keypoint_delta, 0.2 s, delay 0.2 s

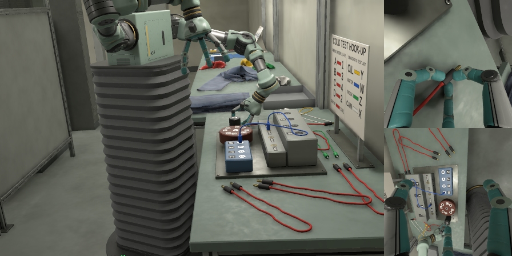R 33 194 1331, 21 97 -15, -77 26 59, 142, tips 0 -82 147, 71 41 147, -71 41 147. L 173 554 1780, -57 81 14, -79 -59 19, 16, tips 0 18 132, 14 -7 132, -14 -7 132. Base. Camera 561, -2 29 96, 100 8 0

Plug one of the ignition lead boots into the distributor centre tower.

R501500500500501499500501499t500500500i500500500m500500500 L499486500513508498488489505t500496499i496501498m505501497 B500500500
